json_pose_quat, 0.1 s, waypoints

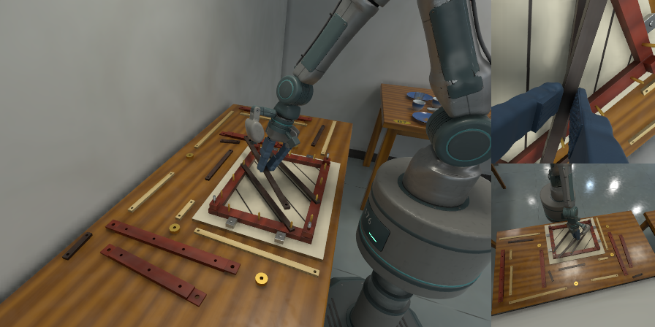R 492 -127 98, 31 8 -95, 92 22 32, 14. Base. Camera 577 563 576, -4 -83 -56, -100 4 2
{"arm": {"position": [0.492, -0.127, 0.098], "rotation": [0.099, 0.610, 0.776, 0.127], "gripper": 0.014}, "base": [0.000, 0.000, 0.000]}

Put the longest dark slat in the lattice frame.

{"arm": {"position": [0.443, -0.117, 0.083], "rotation": [0.088, 0.558, 0.814, 0.136], "gripper": 0.009}}
